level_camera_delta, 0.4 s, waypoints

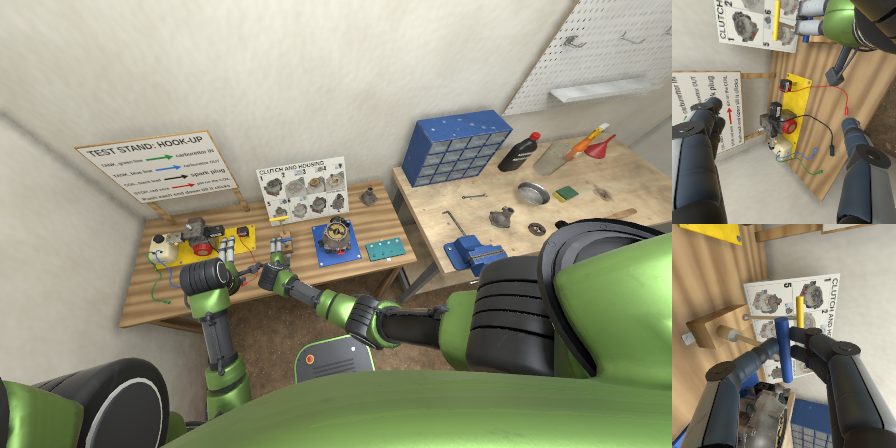R -239 837 429, -17 29 94, -7 -96 28, 7, tips 0 -13 145, 12 12 146, -12 12 146. L -327 687 285, -21 64 74, 18 76 -62, 126, tips 0 75 145, 12 -74 147, -12 -74 147. Base. Head -12 58. Camera 1834, 0 85 53, 100 0 0

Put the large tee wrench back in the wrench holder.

R496496514486500497493t500524488i500479490m500477488 L500500500500500500500 B500500500
